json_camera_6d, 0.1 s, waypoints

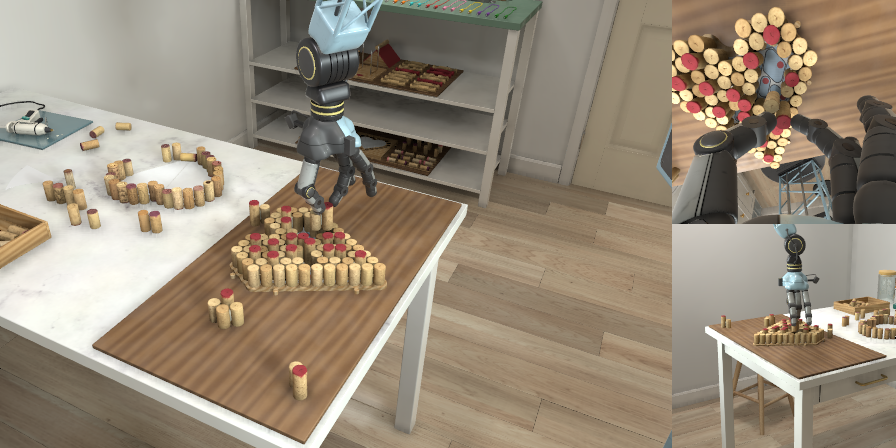R -17 -48 1177, -1 83 56, 71 -39 59, 17, tips 0 -21 176, 30 97 176, 0 19 178, -30 95 176. Camera 722, 2 -84 -54
{"arm": {"position": [-0.017, -0.048, 1.177], "rotation": [-0.707, -0.400, 0.584, 0.707, -0.387, 0.591], "gripper": 0.017, "thumb": [0.000, -0.021, 0.176], "index": [0.030, 0.097, 0.176], "middle": [0.000, 0.019, 0.178], "ring": [-0.030, 0.095, 0.176]}}

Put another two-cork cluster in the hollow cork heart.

{"arm": {"position": [-0.018, -0.041, 1.182], "rotation": [-0.708, -0.400, 0.583, 0.707, -0.388, 0.592], "gripper": 0.002, "thumb": [0.000, -0.016, 0.174], "index": [0.030, 0.096, 0.176], "middle": [0.000, 0.011, 0.174], "ring": [-0.030, 0.094, 0.176]}}
